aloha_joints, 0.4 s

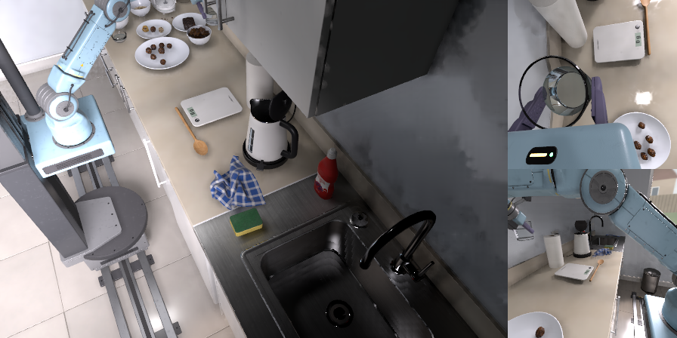R joints -16 45 0 45 -84 119 -123, 688 43 1203, 7 -70 -71, -99 -11 0, 68. Torso joints 533. Base. Camera 197 -1309 2025, 29 55 -78, 89 -46 1
[-0.284, 0.787, -0.006, 0.793, -1.472, 2.083, -2.151, 0.94, 0.533, 0.000, 0.000, 0.000]

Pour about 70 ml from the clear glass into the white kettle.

[-0.284, 0.782, -0.005, 0.800, -1.472, 2.074, -2.138, 0.81, 0.534, 0.000, -0.004, 0.001]
